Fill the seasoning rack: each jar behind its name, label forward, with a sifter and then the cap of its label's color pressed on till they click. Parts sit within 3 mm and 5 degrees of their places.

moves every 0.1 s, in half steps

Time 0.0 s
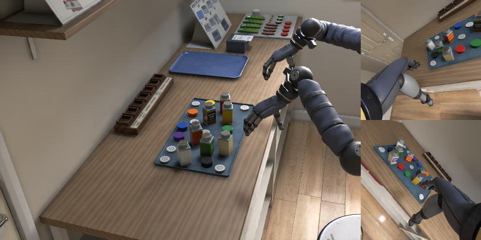C534 R585706626500600500400500501096t515488623i521606624m504606625r487607622l472604602e644687693 L554710542500600500600500500096t515512623i521394624m504394625r487393622l472396602e605690470

hold
R500496500 L500496500
R500488500e500488500 L500488500e500488500
R500478500e500476500 L500478500e500478500
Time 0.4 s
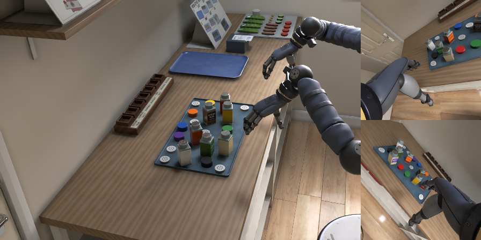C534 R584704626500600500400500501096t515488623i521606624m504606625r487607622l472604602e644686693 L554708542500600500600500500096t515512623i521394624m504394625r487393622l472396602e605689470

R502468500e500468500 L502468500e500468500
R502458500e498464498 L502458500e500462500
R500450500e496456499 L500448500e498454502
R500454500e498458498 L500454500e498458502
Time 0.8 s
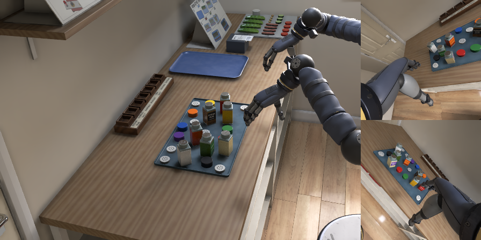C534 R585694626500600500400500501096t515488623i521606624m504606625r487607622l472604602e643678693 L554699542500600500600500500096t515512623i521394624m504394625r487393622l472396602e604681471

R500460500e500460500 L500460500e500460500
R500462498e500460500 L500462500e500460500
R500460500e500460500 L500460500e500460500
R502462500e500462500 L502462500e500462500
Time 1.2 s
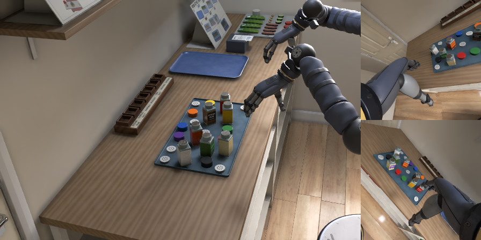C534 R585685626500600500400500501096t515488623i521606624m504606625r487607622l472604602e643669693 L554690542500600500600500500096t515512623i521394624m504394625r487393622l472396602e604672471

R502464500e500464500 L502464500e500464500
R500464500e500464500 L500464500e500464500
R500462500e500464500 L500462500e500462500
R500464500e500464500 L500464500e500462500
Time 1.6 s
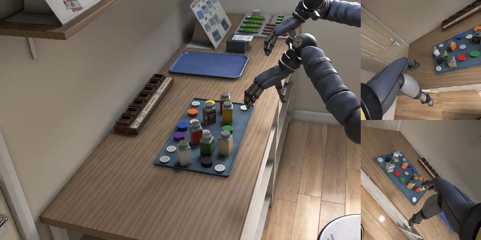C534 R585677626500600500400500501096t515488623i521606624m504606625r487607622l472604602e643661693 L554682542500600500600500500096t515512623i521394624m504394625r487393622l472396602e604664471

R500464500e500464500 L500464500e500464500
R500464500e500464500 L500464500e500466500
R500464500e500464500 L500466500e500466500
R500466500e500466500 L500468500e500466500
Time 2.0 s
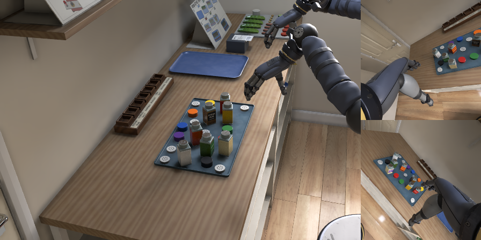C534 R585670626500600500400500501096t515488623i521606624m504606625r487607622l472604602e643653693 L554675542500600500600500500096t515512623i521394624m504394625r487393622l472396602e604656471

R500468500e500466500 L500468500e500466500
R500470500e500468500 L500468500e500468500
R500468500e500470500 L502468500e500470500
R500468500e500468500 L502468500e500470500
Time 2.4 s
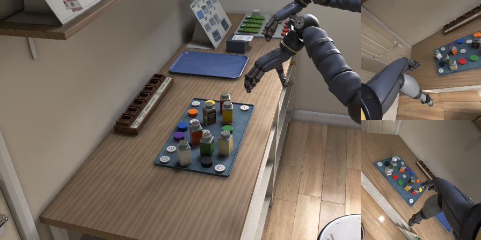C534 R584663626500600500400500501096t515488623i521606624m504606625r487607622l472604602e643646693 L554668542500600500600500500096t515512623i521394624m504394625r487393622l472396602e604649471

R502470498e500470500 L500470500e500470500
R502468500e500470500 L500468500e500468500
R500468500e500468500 L500468500e500468500
R500474500e502470500 L500474500e502472500
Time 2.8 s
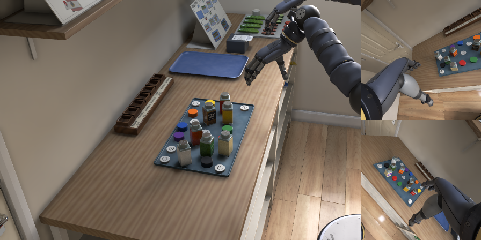C534 R585656626500600500400500501096t515488623i521606624m504606625r487607622l472604602e643639693 L554661542500600500600500500096t515512623i521394624m504394625r487393622l472396602e604643471

R500484500e506474501 L500484500e504478497
hold
R500498500
hold
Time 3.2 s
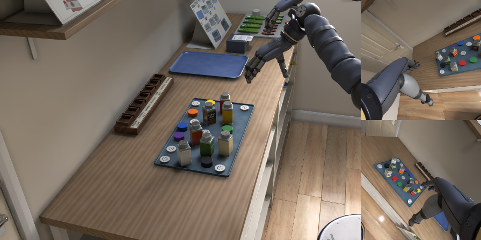C534 R585655626500600500400500501096t515488623i521606624m504606625r487607622l472604602e644636693 L554660542500600500600500500096t515512623i521394624m504394625r487393622l472396602e605640470

hold
hold
B500500499
B500500492
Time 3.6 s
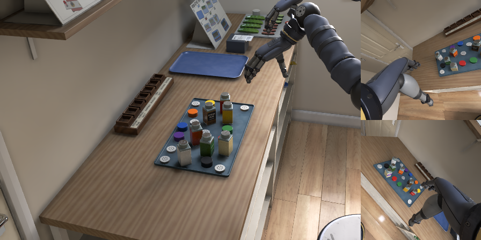C534 R585655626500600500400500501096t515488623i521606624m504606625r487607622l472604602e644636693 L554660542500600500600500500096t515512623i521394624m504394625r487393622l472396602e605640470

B500500479
R502500502 L500498502 B500500466
R503500505 L501498506 B500500454
B500500445
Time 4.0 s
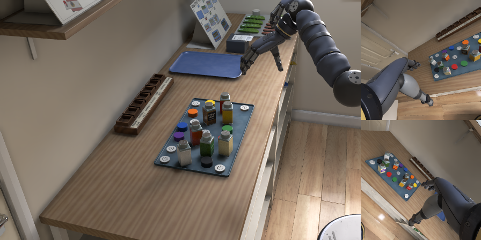C534 R593655638500600500401500512096t515488623i521606624m504606625r487607622l472604602e656636697 L552660558500600500599500488096t515512623i521394624m504394625r487393622l472396602e596640479

B500500436
R503500501 L501500502 B500500430
B500500426
B500500424
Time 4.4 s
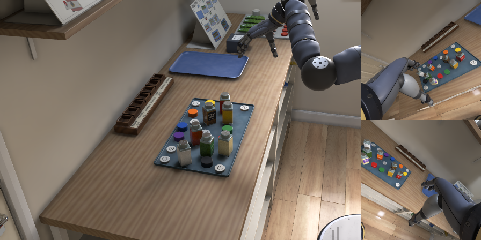C534 R611655659500600500406500533096t515488623i521606624m504606625r487607622l472604602e685636703 L555660589500600500595500467096t515512623i521394624m504394625r487393622l472396602e581640502

L503498501 B500500424
B500500427
B500500432
B500500438
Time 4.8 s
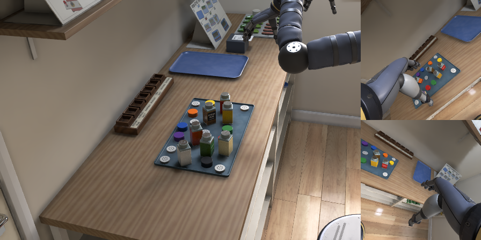C534 R634655675500600500415500552096t515488623i521606624m504606625r487607622l472604602e717636701 L564660619500600500585500448096t515512623i521394624m504394625r487393622l472396602e571640529

L499500496 B500500447
B500500457
B500500469
L497500497 B500500482
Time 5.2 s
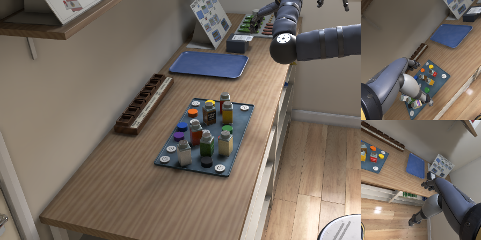C534 R648655681500600500422500562096t515488623i521606624m504606625r487607622l472604602e735636697 L572660634500600500579500438096t515512623i521394624m504394625r487393622l472396602e567640546

R496498499
R494498498 L497500495
hold
hold
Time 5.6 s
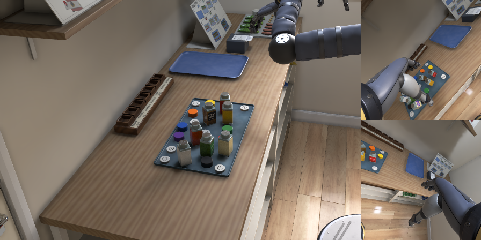C534 R648655681500600500422500562096t515488623i521606624m504606625r487607622l472604602e736636697 L571660634500600500578500438096t515512623i521394624m504394625r487393622l472396602e567640546

hold
hold
B501500500
B508500500
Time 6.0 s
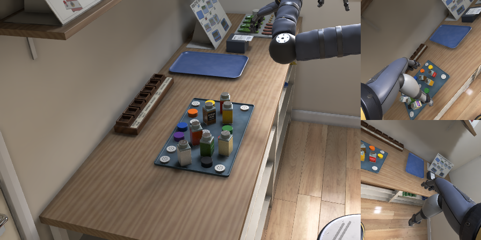C534 R648655681500600500422500562096t515488623i521606624m504606625r487607622l472604602e736636697 L572659634500600500578500438096t515512623i521394624m504394625r487393622l472396602e567640546

B519500500
B531500500
B541500500
B550500500
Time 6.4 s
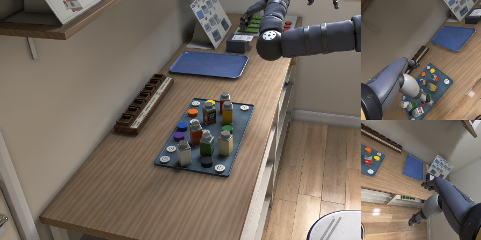C534 R636654690500600500422500562096t515488623i521606624m504606625r487607622l472604602e726636705 L560659643500600500578500438096t515512623i521394624m504394625r487393622l472396602e557640554

B556500500
B560500501
B562500501
B561500501
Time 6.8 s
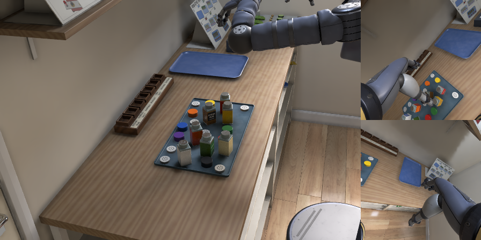C534 R615655707500600500422500562096t515488623i521606624m504606625r487607622l472604602e706636721 L539659659500600500578500438096t515512623i521394624m504394625r487393622l472396602e537640570

B558500500
B553500500
B545500500
B535500500
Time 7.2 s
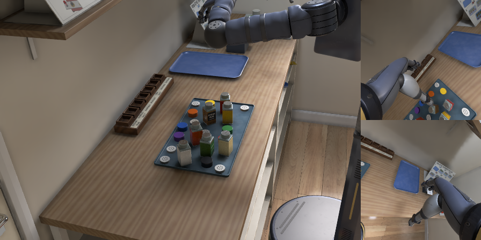C534 R597655721501600499422501562096t515488623i521606624m504606625r487607622l472604602e688636735 L521660674500600500578499438096t515512623i521394624m504394625r487393622l472396602e519640584

B524500500
B513500500
hold
hold
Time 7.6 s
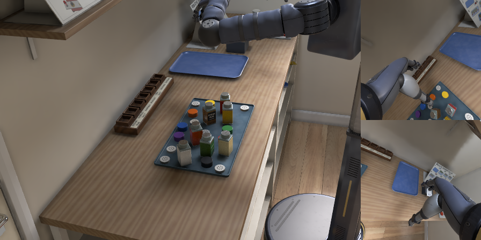C534 R594655723500600500422500562096t515488623i521606624m504606625r487607622l472604602e682636739 L518660676500600500578500438096t515512623i521394624m504394625r487393622l472396602e514640588

hold
hold
hold
hold
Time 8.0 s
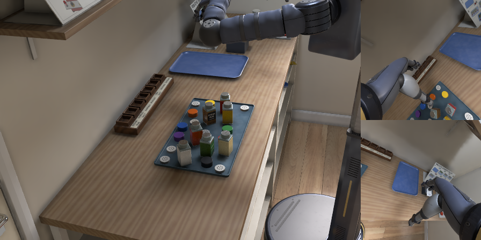C534 R594655723500600500422500562096t515488623i521606624m504606625r487607622l472604602e682636739 L518660676500600500578500438096t515512623i521394624m504394625r487393622l472396602e514640588

hold
hold
hold
hold
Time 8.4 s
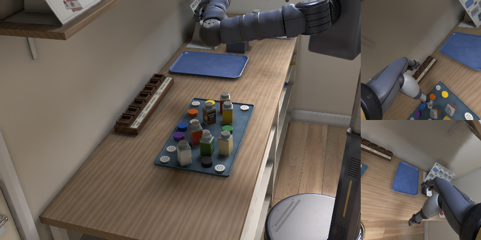C534 R595655723500600500422500562096t515488623i521606624m504606625r487607622l472604602e682636739 L518659676500600500578500438096t515512623i521394624m504394625r487393622l472396602e514640588

B500500502
B500500509
B500500518
B500500527
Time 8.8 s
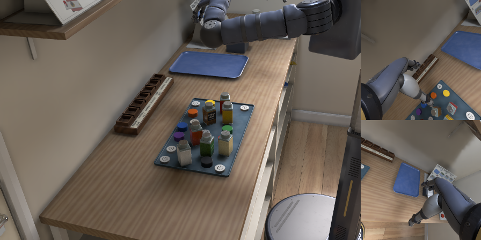C534 R590655722500600500420500559096t515488623i521606624m504606625r487607622l472604602e679636740 L516660672500600500581500441096t515512623i521394624m504394625r487393622l472396602e514640585

L498500496 B500500535
R497500497 B500500544
R497500497 L497500497 B500500551
B500500557
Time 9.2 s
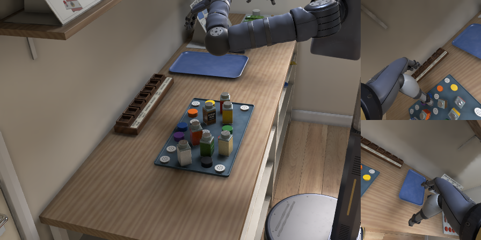C534 R574655713500600500412500548096t515488623i521606624m504606625r487607622l472604602e661636744 L508660653500600500588500453096t515512623i521394624m504394625r487393622l472396602e518640569

L500500497 B500500563
R499498498 B500500569
B500500573
B500500576
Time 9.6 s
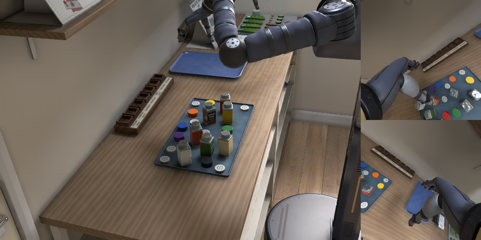C534 R553655696500600500404500528096t515488623i521606624m504606625r487607622l472604602e632636745 L500660624500600500596500472096t515512623i521394624m504394625r487393622l472396602e528640544

R501500497 L499500498 B500500579
B500500581
B500500582
B500500582
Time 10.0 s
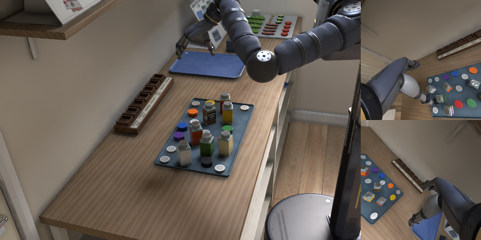C534 R533655672500600500400500504096t515488623i521606624m504606625r487607622l472604602e598636738 L500660588500600500600500496096t515512623i521394624m504394625r487393622l472396602e546640518

B500500581
B500500578
B500500575
B500500571
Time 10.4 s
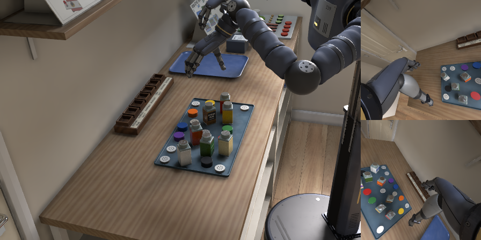C534 R521655644500600500402500480096t515488623i521606624m504606625r487607622l472604602e568636724 L508660556500600500598500520096t515512623i521394624m504394625r487393622l472396602e569640498

B500500566
B500500560
B500500554
B500500547
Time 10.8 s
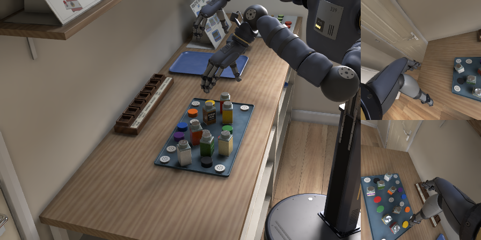C534 R516655624500600500406500465096t515488623i521606624m504606625r487607622l472604602e547636708 L517660535500600500594500535096t515512623i521394624m504394625r487393622l472396602e590640486

R500500502 B500500539
R499500504 B500500530
L499498504 B500500522
R501500504 B500500513
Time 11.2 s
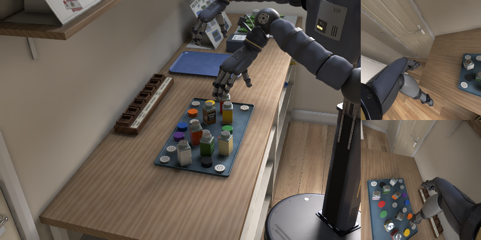C534 R515655612500600500410500456096t515488623i521606624m504606625r487607622l472604602e538636699 L525660523500600500590500544096t515512623i521394624m504394625r487393622l472396602e602640482

L499500504 B500500505
B500500501
B500500502
B500500504
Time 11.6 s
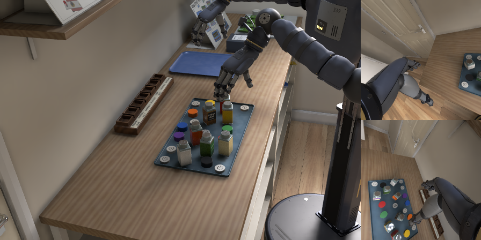C534 R514655611500600500411500455096t515488623i521606624m504606625r487607622l472604602e537636698 L525660522500600500589500545096t515512623i521394624m504394625r487393622l472396602e603640482

B500500506
B500500507
B500500508
B500500510
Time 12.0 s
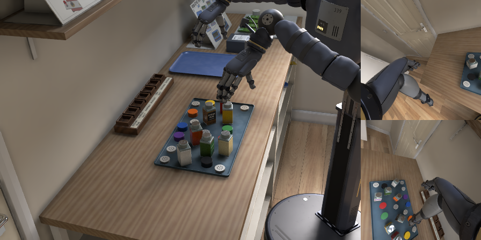C534 R514655608500600500412500453096t515488623i521606624m504606625r487607622l472604602e535636696 L527660519500600500588500547096t515512623i521394624m504394625r487393622l472396602e606640481

B500500511
B500500512
B500500513
B500500514
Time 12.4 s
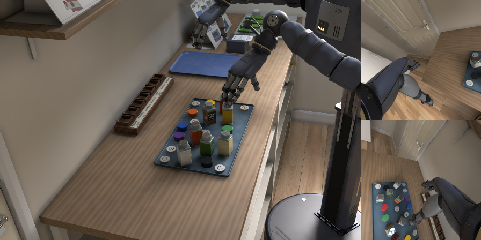C534 R514655603500600500414500450096t515488623i521606624m504606625r487607622l472604602e532636692 L531660515500600500586500551096t515512623i521394624m504394625r487393622l472396602e610640480

B500500515
B500500516
B500500517
B500500517
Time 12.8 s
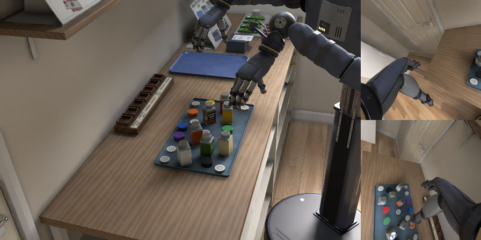C534 R515655597500600500416500445096t515488623i521606624m504606625r487607622l472604602e528636686 L535660510500600500584500555096t515512623i521394624m504394625r487393622l472396602e616640478

B500500517
B500500517
B500500518
B500500518
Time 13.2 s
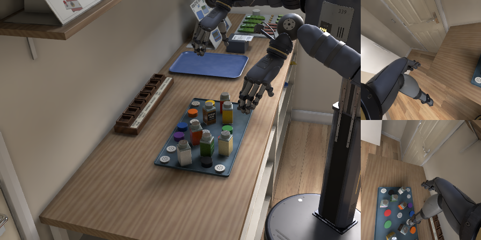C534 R515655590500600500419500441096t515488623i521606624m504606625r487607622l472604602e524636680 L540660504500600500581500559096t515512623i521394624m504394625r487393622l472396602e623640477

B500500517
B500500517
B500500517
B500500516
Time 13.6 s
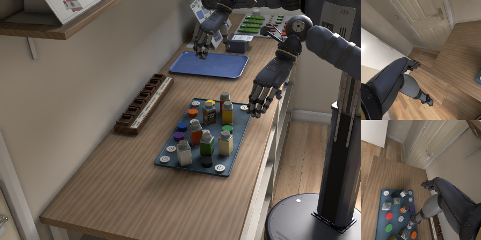C534 R516655584500600500422500437096t515488623i521606624m504606625r487607622l472604602e520636674 L546660499500600500577500563096t515512623i521394624m504394625r487393622l472396602e630640476

B500500515
B500500515
B500500514
B500500513
